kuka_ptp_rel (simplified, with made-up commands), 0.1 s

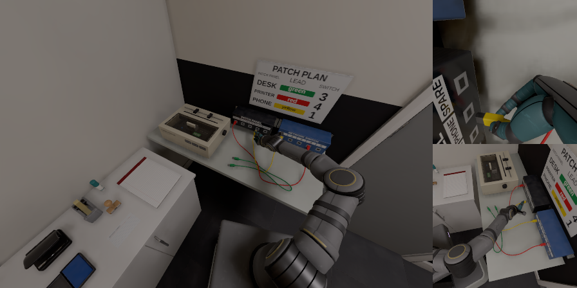R joints 40 73 61 85 85 -15 31, 695 75 72, 89 46 -2, -2 -1 -100, 2, tips 12 28 104, 13 47 106, 6 37 53. Torso joints 523. Base. Camera 17 175 693, 65 14 -75, 21 -98 0

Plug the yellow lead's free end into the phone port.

PTP_REL {A1 0.39, A2 1.05, A3 1.15, A4 -0.87, A5 3.29, A6 -1.03, A7 -3.98}
GRIP(0.0)
